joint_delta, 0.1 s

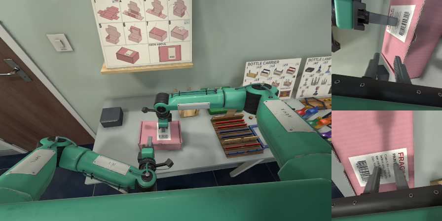R joints 74 20 -99 97 73 -78 -8, 524 -18 817, 0 0 -100, 100 -4 0, 28. L joints 49 26 -111 127 -30 -106 11, 424 52 851, 94 -4 -35, -35 0 -94, 30. Torso joints 654. Base. Head -4 50. Camera 132 -5 1440, 64 -4 -77, -7 -100 0

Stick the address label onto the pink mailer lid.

R502507500539496492530500 L522592488542488547517500 B500500500
